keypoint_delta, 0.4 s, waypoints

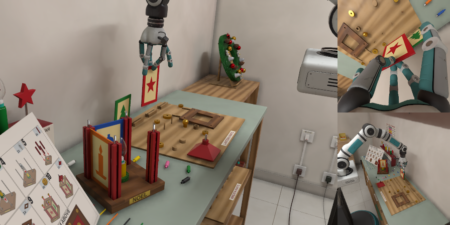R -48 257 1212, -4 100 4, -86 -5 51, 0, tips 0 -7 146, 89 -29 145, 6 7 148, -5 7 148, -89 -29 145. Base. Camera 526, 2 34 94, 100 -6 0

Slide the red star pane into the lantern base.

R495457382519501489488499515t501525481i500500500m485482483r517476478l500500500 B500500500
